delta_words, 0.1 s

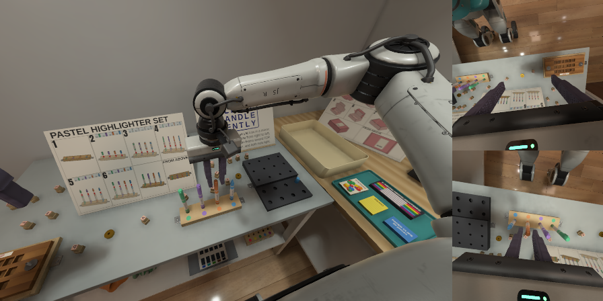R -31 380 282, -1 100 0, -95 -1 -31, 26. L -398 220 107, 0 100 0, -94 0 -33, 128. Base. Head -19 42. Camera 1313, 0 67 74, 100 0 0

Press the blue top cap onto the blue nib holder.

R right 8 up 30 away 3 tipaway 0 L right 0 B500500500 E501500
